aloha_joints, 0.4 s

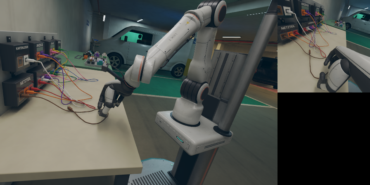R joints -12 5 128 146 -67 -9, 535 -70 897, 35 -6 -94, -18 -98 0, 17, tips 24 39 155, 24 94 156, 9 62 105, -14 57 94, -30 55 84. Torso joints 448. Base. Camera 709 496 1210, -50 -80 -31, -86 47 18
[-0.201, 0.092, 2.232, 2.556, -1.172, -0.166, 0.13, 0.024, 0.039, 0.155, 0.024, 0.094, 0.156, 0.009, 0.062, 0.105, -0.014, 0.057, 0.094, -0.030, 0.055, 0.084, 0.448, 0.000, 0.000, 0.000]

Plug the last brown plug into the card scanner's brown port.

[-0.183, 0.118, 2.158, 2.581, -1.197, -0.212, 0.13, 0.024, 0.039, 0.155, 0.025, 0.094, 0.156, 0.009, 0.062, 0.105, -0.014, 0.057, 0.093, -0.030, 0.055, 0.084, 0.448, 0.000, 0.000, 0.000]
